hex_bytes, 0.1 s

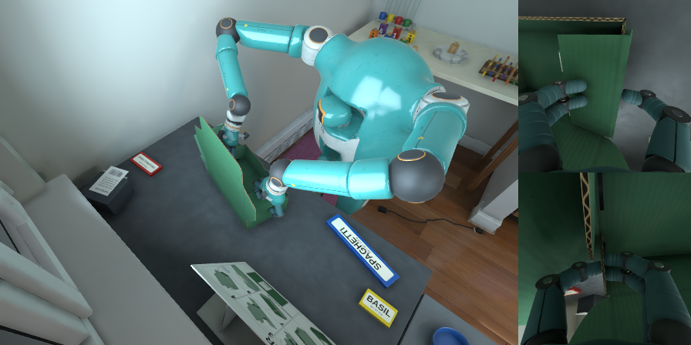R -144 790 719, -35 90 -26, 53 -3 -84, 0, tips 0 -10 129, 12 5 130, -12 6 129. L 29 767 507, -15 96 24, 52 28 -81, 44, tips 0 31 130, 12 -31 131, -12 -30 131. Base. Camera 838, 0 77 64, 100 -1 0

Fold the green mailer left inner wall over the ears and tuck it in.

800800800800800800FF680080080080080080080080080080080180480B7FE80BCD680081B7F58007D07FA8007D07FA800800800
